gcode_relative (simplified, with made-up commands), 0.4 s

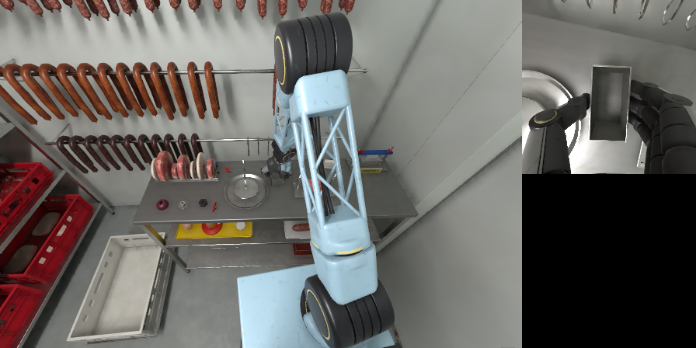R 697 0 48, 34 0 -94, 2 -100 0, 55, tips 0 -39 176, 30 39 178, 0 39 178, -30 39 178. Camera 17 191 857, 64 -11 -76, -16 -99 0

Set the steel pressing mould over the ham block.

G91 G1 X0.1 Y-0.7 Z33.4 A0.0 B0.0 C4.0 S39.8
